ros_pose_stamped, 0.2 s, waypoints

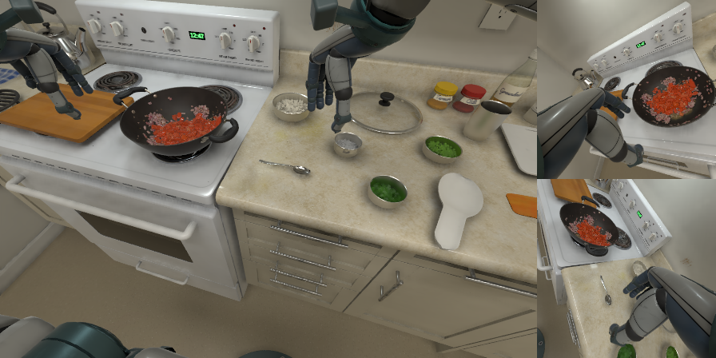R 468 22 232, -10 -6 -99, 84 54 -12, 59, tips 15 10 122, 21 82 123, 4 85 123, -12 85 120, -28 90 104. L 408 443 225, 9 -8 -99, -85 -53 -4, 60, tips 15 -10 122, 24 -85 123, 6 -84 123, -9 -31 79, -19 -33 71. Camera 126 20 445, 64 17 -75, 26 -96 0
right_pose: {position: {x: 0.4683, y: 0.0218, z: 0.2322}, orientation: {x: -0.478, y: -0.876, z: 0.051, w: 0.027}}
right_gripper: {position: 0.0588}
right_thumb: {thumb_x: 0.0149, thumb_y: 0.0096, thumb_z: 0.1222}
right_index: {index_x: 0.0212, index_y: 0.0823, index_z: 0.1233}
right_middle: {middle_x: 0.0040, middle_y: 0.0845, middle_z: 0.1231}
right_ring: {ring_x: -0.0125, ring_y: 0.0852, ring_z: 0.1195}
right_little: {little_x: -0.0283, little_y: 0.0900, little_z: 0.1036}
left_pose: {position: {x: 0.4078, y: 0.4432, z: 0.2250}, orientation: {x: 0.872, y: -0.485, z: 0.059, w: 0.011}}
left_gripper: {position: 0.0596}
left_thumb: {thumb_x: 0.0151, thumb_y: -0.0100, thumb_z: 0.1222}
left_index: {index_x: 0.0240, index_y: -0.0849, index_z: 0.1233}
left_middle: {middle_x: 0.0058, middle_y: -0.0842, middle_z: 0.1231}
left_ring: {ring_x: -0.0087, ring_y: -0.0313, ring_z: 0.0787}
left_little: {little_x: -0.0186, little_y: -0.0325, little_z: 0.0710}

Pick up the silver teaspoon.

right_pose: {position: {x: 0.4890, y: 0.0353, z: 0.2064}, orientation: {x: -0.419, y: -0.903, z: 0.081, w: 0.038}}
right_gripper: {position: 0.0460}
right_thumb: {thumb_x: 0.0149, thumb_y: 0.0154, thumb_z: 0.1222}
right_index: {index_x: 0.0212, index_y: 0.0753, index_z: 0.1228}
right_middle: {middle_x: 0.0040, middle_y: 0.0773, middle_z: 0.1231}
right_ring: {ring_x: -0.0125, ring_y: 0.0776, ring_z: 0.1195}
right_little: {little_x: -0.0273, little_y: 0.0866, little_z: 0.1050}
left_pose: {position: {x: 0.4308, y: 0.4683, z: 0.2222}, orientation: {x: 0.896, y: -0.432, z: 0.103, w: 0.014}}
left_gripper: {position: 0.0497}
left_thumb: {thumb_x: 0.0151, thumb_y: -0.0153, thumb_z: 0.1222}
left_index: {index_x: 0.0240, index_y: -0.0788, index_z: 0.1232}
left_middle: {middle_x: 0.0068, middle_y: -0.0793, middle_z: 0.1231}
left_ring: {ring_x: -0.0088, ring_y: -0.0311, ring_z: 0.0781}
left_little: {little_x: -0.0182, little_y: -0.0326, little_z: 0.0719}
